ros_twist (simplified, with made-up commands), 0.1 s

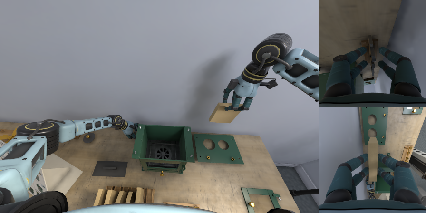R 452 -266 433, 0 0 -100, -100 0 0, 14, tips 19 -14 131, 19 16 130, -19 15 130, -19 -14 130. L 496 186 52, 14 -42 -89, 99 0 16, 26, tips 18 21 131, 19 -21 131, -19 -21 131, -19 21 131. Base. Camera 132 4 788, 64 4 -77, 6 -100 0

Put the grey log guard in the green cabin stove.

right_twist: {linear: {x: 0.000, y: 0.000, z: 0.000}, angular: {x: 0.00, y: 0.00, z: 0.00}}
right_gripper: {position: 0.000}
right_thumb: {thumb_x: 0.000, thumb_y: 0.000, thumb_z: 0.000}
right_index: {index_x: 0.000, index_y: 0.000, index_z: 0.000}
right_middle: {middle_x: 0.000, middle_y: 0.000, middle_z: 0.000}
right_ring: {ring_x: 0.000, ring_y: 0.000, ring_z: 0.000}
left_twist: {linear: {x: 0.000, y: 0.000, z: 0.000}, angular: {x: 0.00, y: 0.00, z: 0.00}}
left_gripper: {position: 0.016}
left_thumb: {thumb_x: 0.000, thumb_y: -0.026, thumb_z: 0.000}
left_index: {index_x: 0.000, index_y: 0.031, index_z: 0.000}
left_middle: {middle_x: 0.000, middle_y: 0.026, middle_z: 0.000}
left_ring: {ring_x: 0.000, ring_y: -0.025, ring_z: 0.000}
cmd_vel: {linear: {x: 0.000, y: 0.000}, angular: {z: 0.00}}
